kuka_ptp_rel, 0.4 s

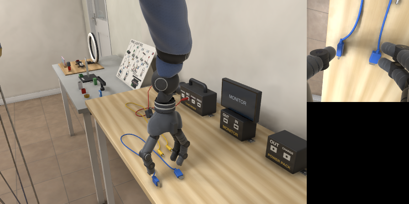R joints 64 102 -111 117 -47 -13 124, 253 -687 55, -6 3 -100, 90 -43 -6, 76, tips 0 -50 177, 15 49 178, -15 48 178. Torso joints 887. Base. Camera -352 -1015 558, 79 46 -40, 48 -87 -5

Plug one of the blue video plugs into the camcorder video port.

PTP_REL {A1 -0.48, A2 -1.44, A3 -0.84, A4 -2.39, A5 3.92, A6 -0.58, A7 -1.34}
GRIP(44.5)
SET_thumb({thumb_x 0.0, thumb_y 16.7, thumb_z -18.1})
SET_index({index_x 0.0, index_y -16.4, index_z -17.8})
SET_middle({middle_x 0.0, middle_y -17.5, middle_z -18.2})
